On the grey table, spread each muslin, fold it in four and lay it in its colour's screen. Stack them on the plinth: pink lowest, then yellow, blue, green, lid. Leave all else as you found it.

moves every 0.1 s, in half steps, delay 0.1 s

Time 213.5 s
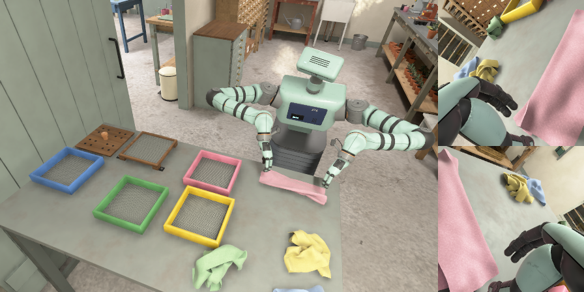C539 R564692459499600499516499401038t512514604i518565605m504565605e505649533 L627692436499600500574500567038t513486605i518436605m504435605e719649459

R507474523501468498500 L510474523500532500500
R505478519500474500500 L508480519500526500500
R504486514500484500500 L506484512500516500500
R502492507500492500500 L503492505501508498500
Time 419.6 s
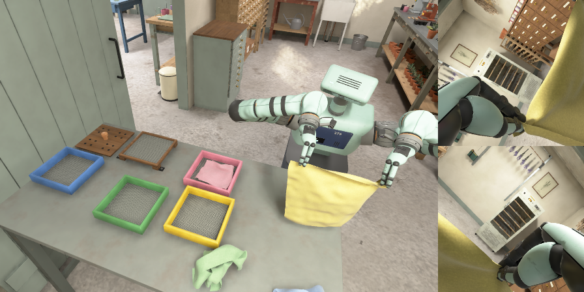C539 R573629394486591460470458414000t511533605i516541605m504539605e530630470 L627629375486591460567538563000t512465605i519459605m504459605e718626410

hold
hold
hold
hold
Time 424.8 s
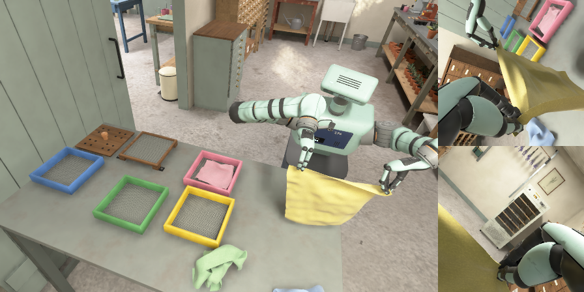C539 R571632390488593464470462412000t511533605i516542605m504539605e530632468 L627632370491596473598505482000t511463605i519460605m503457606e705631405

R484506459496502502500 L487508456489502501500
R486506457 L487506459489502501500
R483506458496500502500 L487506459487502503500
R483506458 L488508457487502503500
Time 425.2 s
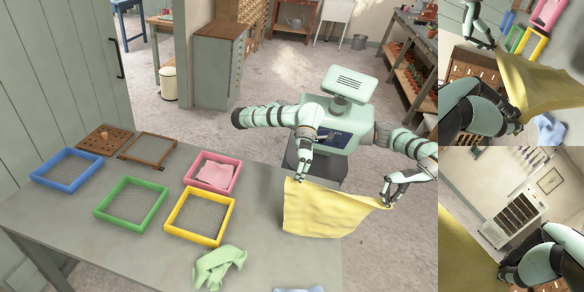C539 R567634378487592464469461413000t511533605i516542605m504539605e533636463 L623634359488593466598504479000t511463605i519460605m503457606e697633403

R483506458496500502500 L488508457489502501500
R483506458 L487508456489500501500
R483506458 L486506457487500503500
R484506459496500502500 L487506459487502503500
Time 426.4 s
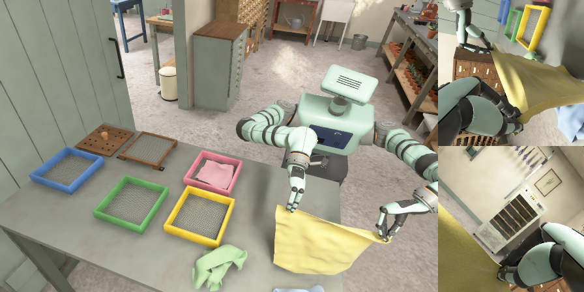C539 R558642361485591460470458415000t511533605i516542605m504539605e537643457 L615642341484586452597504474000t511463605i519460605m503457606e685637403

R485514521 L489514520
R485514521 L491514521
R486512520 L492514519
R489508517 L495510516e504504498
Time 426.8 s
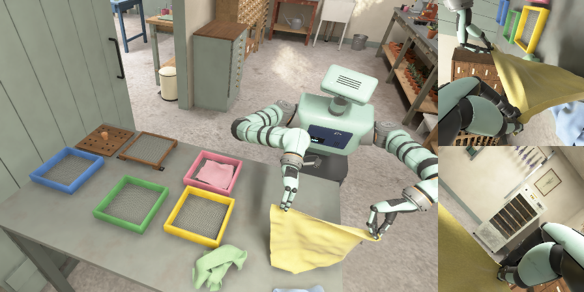C539 R555646365485591460470457415000t511533605i516542605m504539605e532646462 L612646345484586452597504474000t511463605i519460605m503457606e689641401

R493504512 L497506510
L501500506
L502500504
R497498503
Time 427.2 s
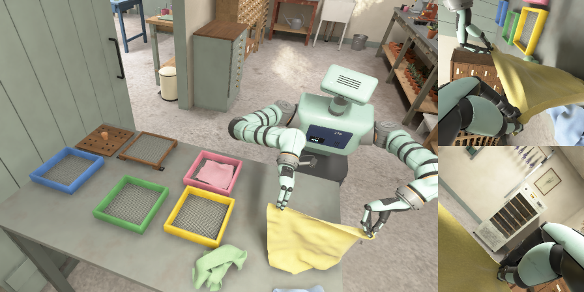C539 R554647367485591460470458415000t511533605i516542605m504539605e530646463 L611648347484586452597504474000t511463605i519460605m503457606e690641401

hold
hold
hold
hold
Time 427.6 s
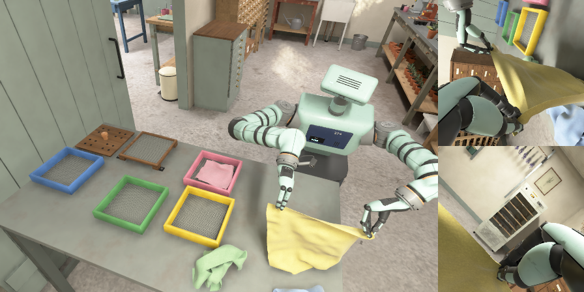C539 R554648367485591460470458415000t511533605i516542605m504539605e530646463 L611648347484586452596504474000t511463605i519460605m503457606e690641401

hold
hold
hold
B496495500
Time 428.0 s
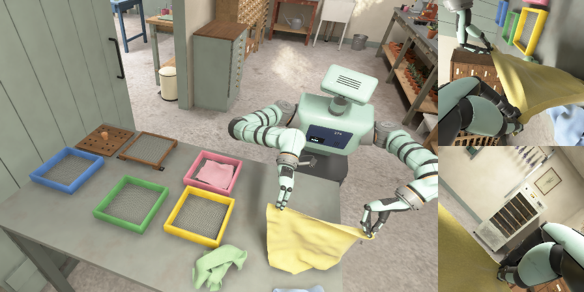C539 R554647367485591460470458415000t511533605i516542605m504539605e530646463 L611648347484586453596504474000t511463605i519460605m503457606e690641401

B489483500
B481471500
B476465500
B476465500
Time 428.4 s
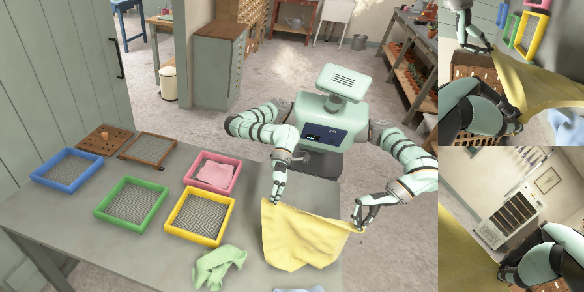C539 R548648374485591461470458414000t511533605i516542605m504539605e525646470 L605648354483587453596504474000t511463605i519460605m503457606e685641408

B481472500
B490485500
hold
hold
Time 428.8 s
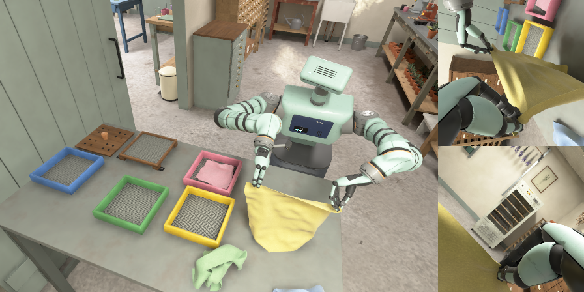C539 R540647385486591460470458415000t511533605i516542605m504539605e517647480 L597648365484586452597504474000t511463605i519460605m503457606e676641419

hold
R496492512 L500490510
hold
hold
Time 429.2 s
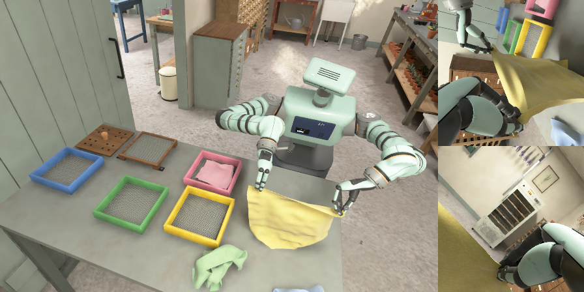C539 R540647385485591460470458415000t511533605i516542605m504539605e517646481 L597647365484586452596504474000t511463605i519460605m503457606e677641419

hold
hold
hold
R502496504 L502496504
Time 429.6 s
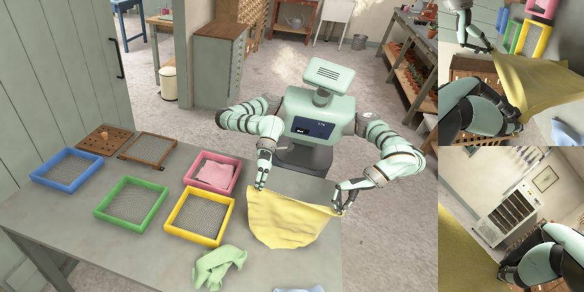C539 R541648384485591460470458414000t511533605i516542605m504539605e517646481 L597648364484587453596504474000t511463605i519460605m503457606e676641419

hold
L502496504500500500500
hold
hold
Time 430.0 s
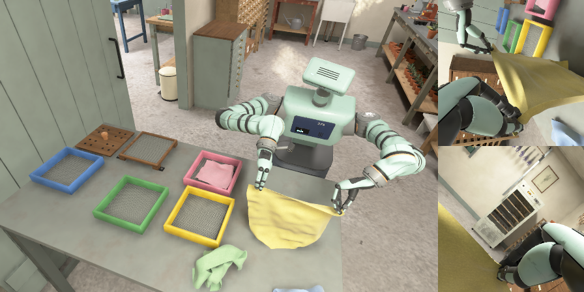C539 R541648385485591460470458415000t511533605i516542605m504539605e517646481 L597648365484587453596504474000t511463605i519460605m503457606e676641419

hold
hold
hold
hold
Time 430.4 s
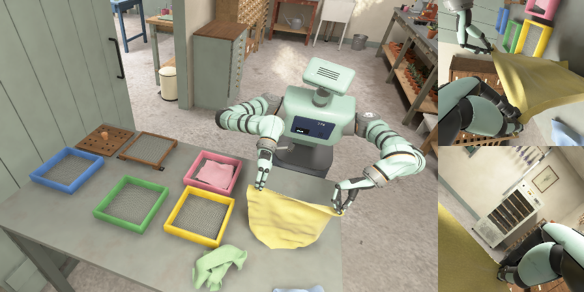C539 R541648385485591460470458415000t511533605i516542605m504539605e517646481 L597648365484587453596504474000t511463605i519460605m503457606e676641419

hold
hold
L503498503
hold
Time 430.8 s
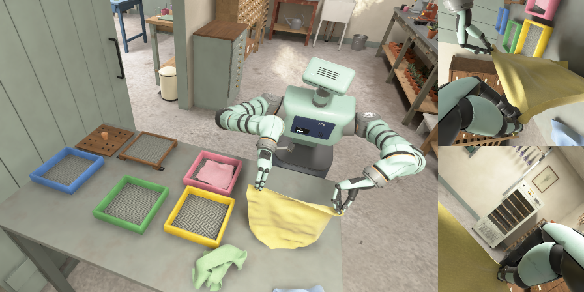C539 R541648385485591460470458415000t511533605i516542605m504539605e517646481 L597648365484587453596504474000t511463605i519460605m503457606e676641419

hold
hold
hold
hold
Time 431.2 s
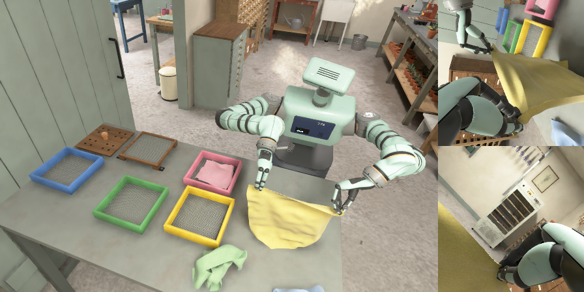C539 R541648384485591460470458415000t511533605i516542605m504539605e517646481 L597648365484587453596504474000t511463605i519460605m503457606e676641419

hold
hold
hold
hold
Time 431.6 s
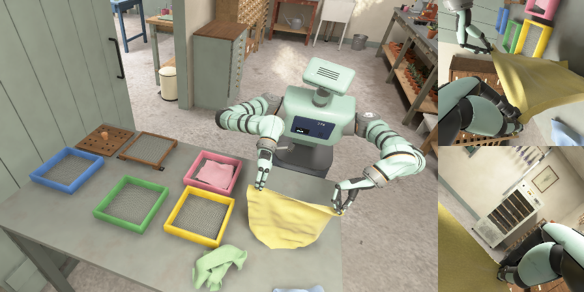C539 R541648384485591460470458415000t511533605i516542605m504539605e517646481 L597648365484587453596504474000t511463605i519460605m503457606e676641419

R502490507 L506490505498502499500
R505482509501500498500 L511482509498504499500
R508474512503500500500 L514474511500504497500
R513468513504500498500 L517468514498506496500
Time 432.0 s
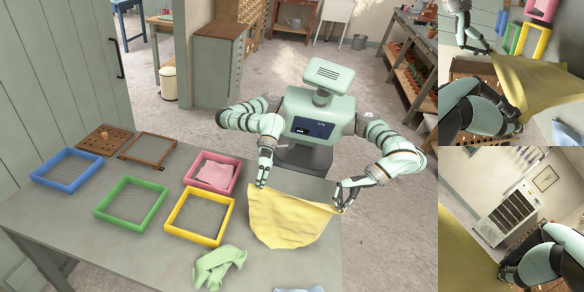C539 R542645386486591461470459414000t511533605i516542605m504539605e518645480 L599645366483587453596503471000t510463605i519460605m503457606e677640420

R513466516504500498500 L519466515498508496500
R513466516 L519468515499508494500
R513468519503500500500 L519470518498508493500
R514474524504500498500 L520474524497510495500
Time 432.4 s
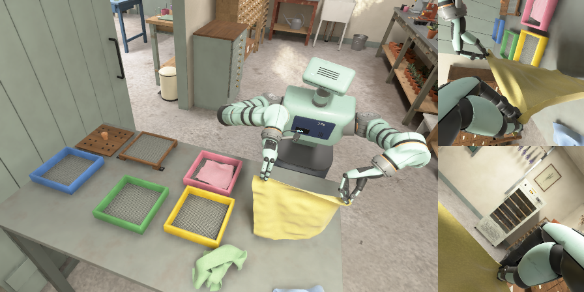C539 R545639388487592463469461413000t511533605i516542605m504539605e519642480 L602639368483587453594500466000t510463605i519460605m503457606e677637420

R518482535 L525482533497510495500
R523490545 L527492543498512493500
R524494550 L529496550496512492500
R524496553 L529498550496512492500
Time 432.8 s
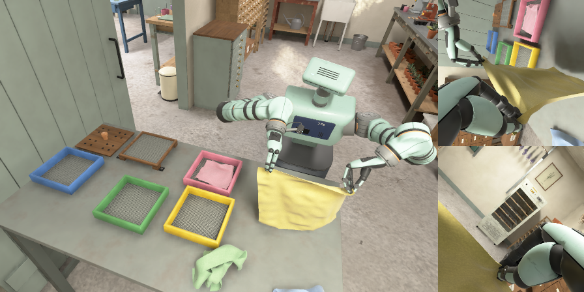C539 R550637397488593464469462413000t511533605i516542605m504539605e517638483 L607637377483586452590494457000t510463604i519460605m503456606e684636420

R525496551 L528498548496514492500
R524496550 L528498548498514490500
R522496549 L529498550498512490500
R524496550 L529496550496512492500
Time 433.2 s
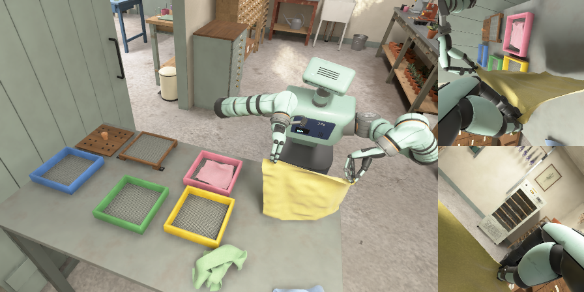C539 R555637407488592464469462413000t511533605i516542605m504539605e515636487 L613637387483585450585487449000t510462604i519460605m503456606e692636421

R522496552 L528496548498514493500
R522496552 L528498548499514492500
R524496550 L529498550498512490500
R524496550 L529496550496512492500
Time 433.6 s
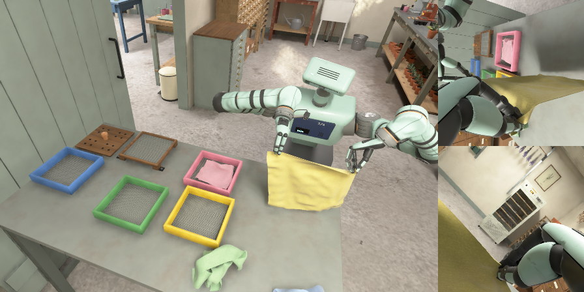C539 R560637416488592464469462413000t511533605i516542605m504539605e514633490 L618637396483585450579482442000t510462604i519460605m503456607e697635422

R522496552 L528496548496514492500
R524496553 L528498548496514492500
R525496551 L528498548498512490500
R524496550 L527498550499512492500
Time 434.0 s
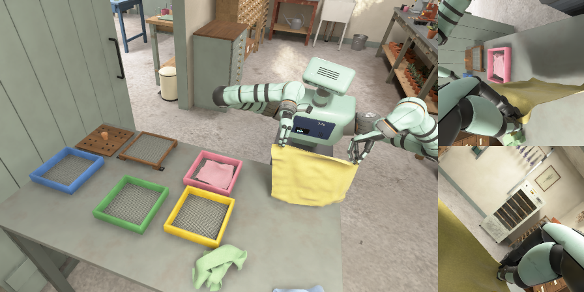C539 R565637427488592464469462413000t511533605i516542605m504539605e513628494 L623637407482584449571475435000t510462604i519460605m503456606e703634424

R524496550 L527496550498514493500
R522496549 L528496548496512492500
R517496539 L524498537498510493500
R513496529 L515498525499506494500
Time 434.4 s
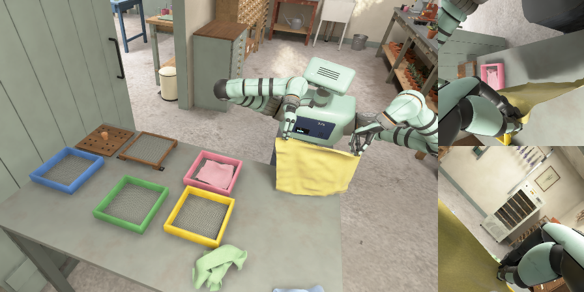C539 R571637437488592464469462413000t512533605i516542605m504539606e514622497 L629636417482583448564470429000t510462604i519460605m503456606e708632427

R506498515 L508498512
L505498504
hold
R499496504
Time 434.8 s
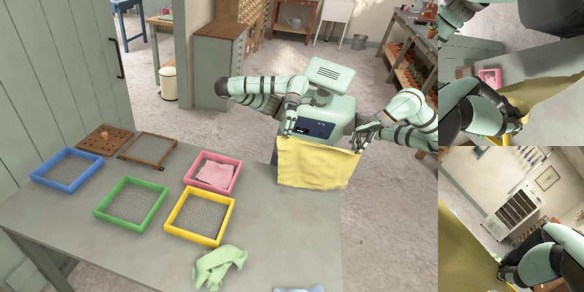C539 R572637439488593465469462413000t512533605i516542605m504539606e515620499 L630637419482584449562469428000t510462604i519460605m503457606e709632427

hold
hold
hold
hold
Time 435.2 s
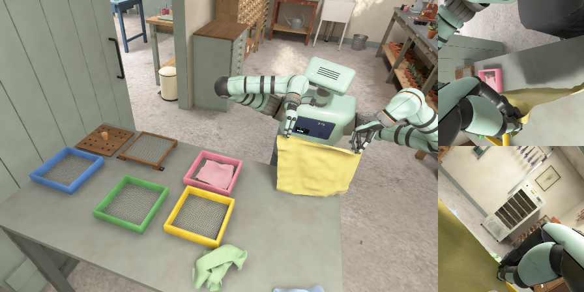C539 R572637439488593465469463413000t512533605i516542605m504539606e515620499 L630637419482584449561469427000t510462604i519460605m503457606e709632427

hold
hold
hold
hold
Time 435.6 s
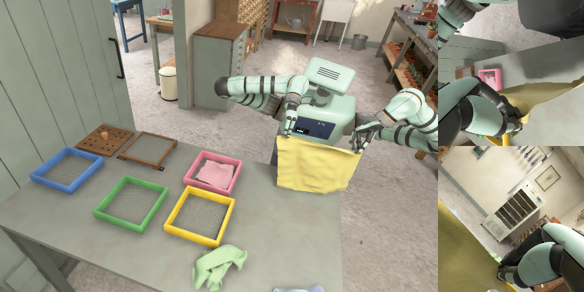C539 R572637439488593465469463413000t512533605i516542605m504539606e515620499 L630637419482584449561469427000t510462604i519460605m503457606e709632427

hold
hold
hold
hold
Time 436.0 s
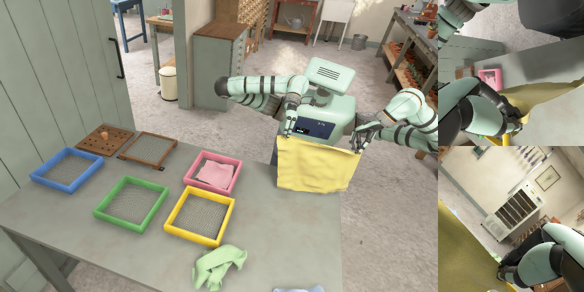C539 R572637439488593465469463413000t512533605i516542605m504539606e515620499 L630637419482584449561469427000t510462604i519460605m503457606e709632427

hold
hold
hold
hold
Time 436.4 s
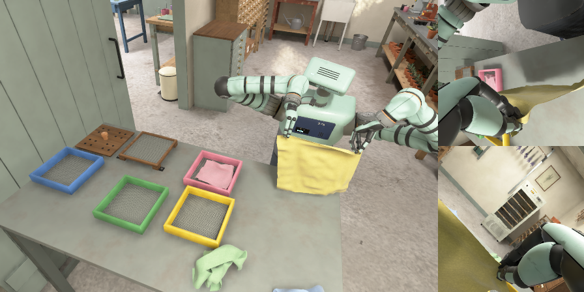C539 R572637439488593465469463413000t512533605i516542605m504539606e515620499 L630637419482584449561469427000t510462604i519460605m503457606e709632427

hold
hold
hold
hold
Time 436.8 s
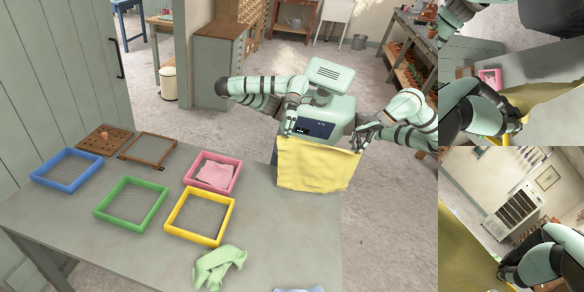C539 R572637439488593465469463413000t512533605i516542605m504539606e515620499 L630637419482584449561469427000t510462604i519460605m503457606e709632427

hold
hold
hold
hold
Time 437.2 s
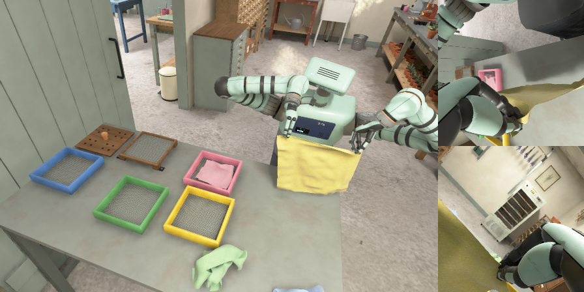C539 R572637439488593465469463413000t512533605i516542605m504539606e515620499 L630637419482584449561469427000t510462604i519460605m503457606e709632427

L500498503
R495498506 L499500504
R491498508 L495500506
R487500510 L488500508
R482500509 L485502509499498502500
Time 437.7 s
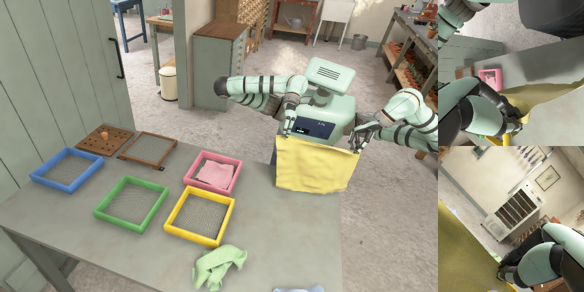C539 R571637440488593465469463413000t512533605i516542605m504539606e514620499 L629637420482584449562469428000t510462604i519460605m503457606e709632427

R481500510 L484502510
R483502512 L484502510500498500500
R483502512 L484502510502496501500
R482502509 L485504509
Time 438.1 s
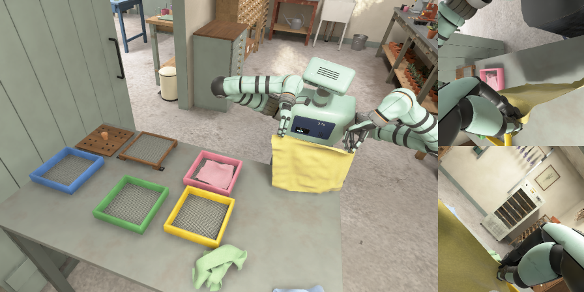C539 R567638442488593465469462413000t512533605i516542605m504539606e511622504 L625638422482584449563470428000t510462604i519460605m503457606e706632426

R485506506502498501500 L486506504502498501500
R486510501 L488510498502496501500
R488514496503500500500 L491516495503494503500
R491518492506500499500 L493520492503494503500e503512497
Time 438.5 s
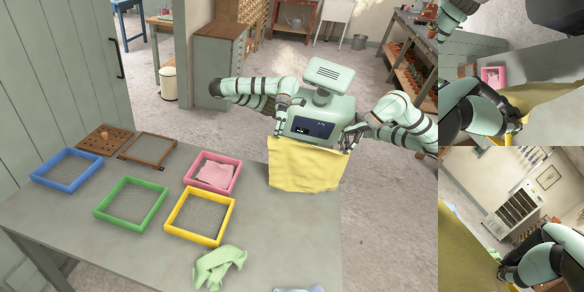C539 R564640442488593465470463412000t512533605i516542605m504539606e509624505 L622640422482584449565471429000t510462604i519460605m503457606e704632425

R495518491506500499500 L495520491504494501500
R495518491504500498500 L496520489504494501500
R493520489504500498500 L494520488506492502500
R490522487506500499500 L493522487506492502500
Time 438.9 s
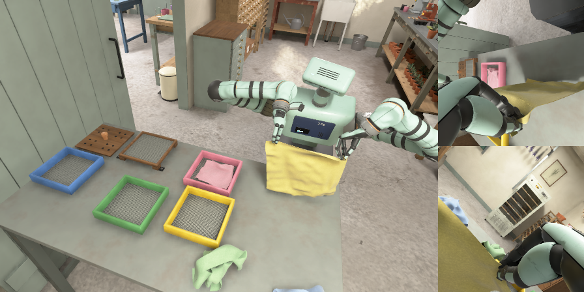C539 R563645439489594469469467411000t511533605i516542605m504539606e508627504 L620645419483586452568475431000t510462604i519460605m503457606e704635424

R491526480507500498500e497528482 L494526479506492502500
R491530472505500497500e499534476 L493530471506490502500
R490532468504500498500 L492532468506490502500
R490532468506500499500 L492534468509490502500
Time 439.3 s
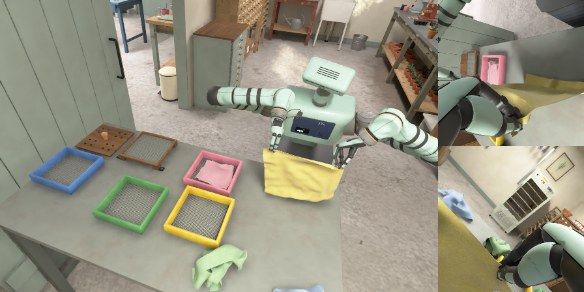C539 R560653433491596474469472409000t511533605i516542605m504539606e507634501 L618653413485588456573480435000t510462604i519460605m503457606e704640423

R490532468506500499500 L492532468509490502500
R491532470504500498500 L492532468506488502500
R491532470504500498500 L494532467506488502500
R490532468504500498500 L494532467507490501500
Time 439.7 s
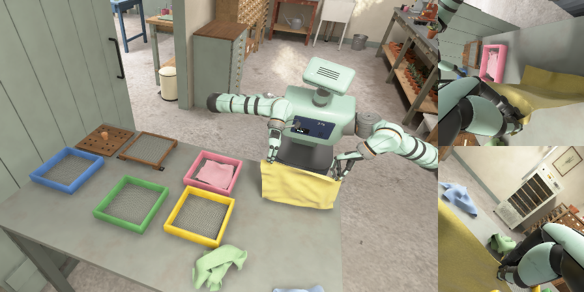C539 R558659427492597478468476408000t511533605i516542605m504539606e507638498 L616660407487590460578484439000t510462604i519460605m503455607e703644421

R490530468504500498500 L492532468507490501500
R490532468506500499500 L492532468507488503500
R491532470506500499500 L492532468507488503500
R491530470504500498500 L492532468507490501500
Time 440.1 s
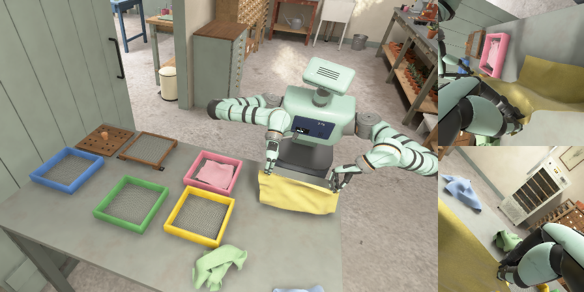C539 R556668419493598483468481407000t511534605i516542605m504539606e508645493 L613668399488593465583490444000t510462604i519460605m503455607e700651420

R490532468504500498500 L494532467507490501500
R488532470504500498500 L492532468506488502500
R488532470504500498500 L492534468506488502500
R490532468506500499500 L492532468506488502500
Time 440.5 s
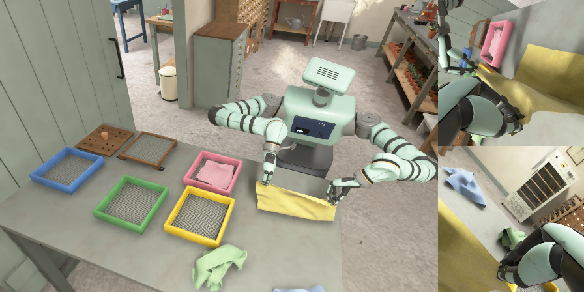C539 R554676411495599487467486407000t512534605i516542605m504539606e509650489 L611676391490595470587494450000t510462604i519460605m503455607e697655419

R490532468506500499500 L491532467507486501500
R490530468505500497500 L492532465507484501500
R490530468505500497500 L492532468506482502500
R490532468507500498500 L492532468506482502500
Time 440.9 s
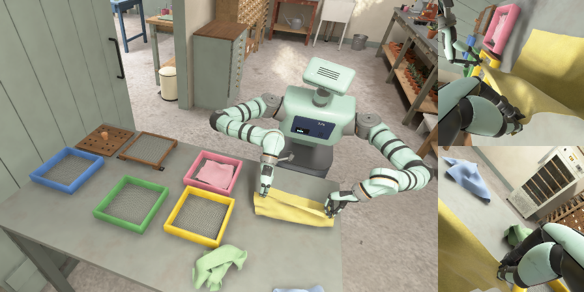C539 R552683404497600492467491406000t512534605i516542605m504539606e512655486 L609683384492596475592497460000t510462604i519460605m503455607e694659418

R490532468506500499500 L492532468507482501500
R490532468506500499500 L492532468506482499500
R490532468507500498500 L492532468506482499500
R490530468505500497500 L491532467507482501500
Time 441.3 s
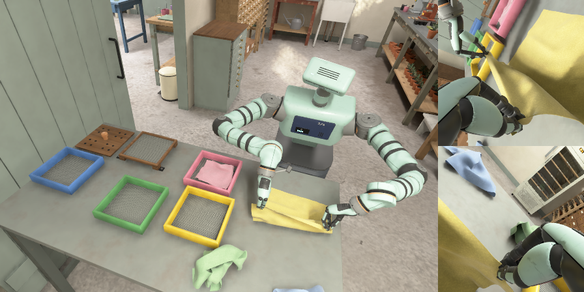C539 R550691397499600498467497406000t512534605i516542605m504539606e515659481 L607691377494598480596500471000t510462604i519460605m503455607e689663418

R490530468504500498500 L494532467506482502500
R490532468507500498500 L492532468506482502500
R490532468507500498500 L492530468507482501500
R490532468506500499500 L494530467506482499500
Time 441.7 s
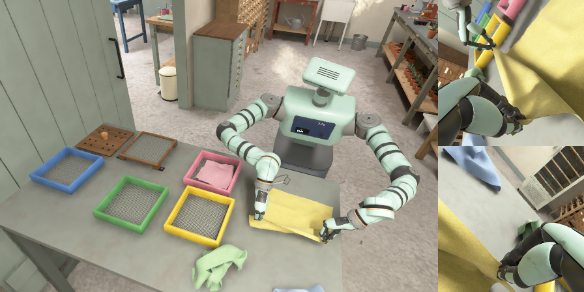C539 R548698389501600503467503406000t512534605i516542606m504539606e520663476 L605699369495599485599502483000t510462604i519460605m503455607e683666418

R490532468506500499500 L492532468504482501500
R490530471506500499500 L492532468504484501500
R492522478504500498500 L495524475504486501500
R494514485 L497514485503490500500
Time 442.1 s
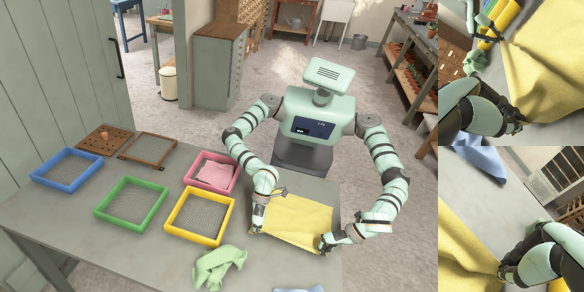C539 R546705383502600508467508406000t512534605i516543606m504539606e525665473 L603705363496599489600503493000t510462604i519460605m503455607e677667418

R498506493500500500500 L499504494500494500500
hold
hold
hold
